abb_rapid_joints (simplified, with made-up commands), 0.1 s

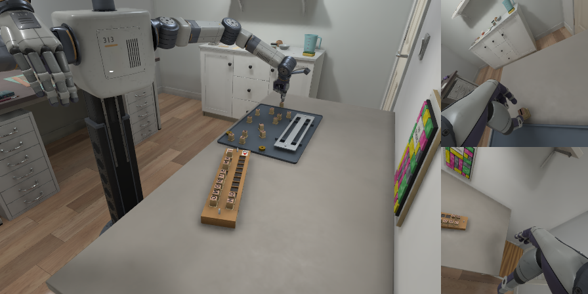R joints 99 74 -63 119 -97 93 -137, 469 -328 1261, 0 0 -100, 100 0 0, 96, tips 15 -12 123, 21 106 124, 4 106 125, -13 107 122, -28 104 102. L joints 66 85 -95 66 65 -79 119, 318 780 915, 0 0 -100, 63 -77 0, 16, tips 15 -25 124, 15 -69 125, 6 -43 74, -10 -41 67, -21 -39 60. Torso joints 770. Base. Camera 1046 -487 1434, -59 63 -50, 73 69 1
T_ROB_R: MoveAbsJ [98.6,74.2,-63.1,119.4,-96.7,93.1,-136.8], v10, fine, tool0;
T_ROB_R: g_MoveTo 96.0;
T_ROB_R: Set_thumb [14.9,-12.0,123.1];
T_ROB_R: Set_index [21.1,105.6,124.2];
T_ROB_R: Set_middle [3.9,106.3,125.3];
T_ROB_R: Set_ring [-12.5,106.7,121.6];
T_ROB_R: Set_little [-28.1,104.4,102.2];
T_ROB_L: MoveAbsJ [66.1,85.2,-94.6,65.6,64.6,-78.6,119.5], v10, fine, tool0;
T_ROB_L: g_MoveTo 15.5;
T_ROB_L: Set_thumb [14.6,-25.3,123.9];
T_ROB_L: Set_index [15.4,-68.6,125.2];
T_ROB_L: Set_middle [6.3,-43.0,74.1];
T_ROB_L: Set_ring [-9.6,-40.6,66.5];
T_ROB_L: Set_little [-21.3,-39.2,59.9];
Set_torso [770.2];
Set_base [0.0,0.0,0.0];

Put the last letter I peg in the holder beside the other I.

T_ROB_L: MoveAbsJ [65.5,85.0,-94.9,65.7,64.7,-77.7,119.7], v30, fine, tool0;
T_ROB_L: g_MoveTo 15.8;
T_ROB_L: Set_thumb [14.8,-25.4,123.9];
T_ROB_L: Set_index [15.4,-67.9,125.1];
T_ROB_L: Set_middle [6.3,-43.1,74.3];
T_ROB_L: Set_ring [-9.6,-40.5,66.0];
T_ROB_L: Set_little [-21.3,-38.6,59.5];
Set_base [0.0,-0.1,0.0];
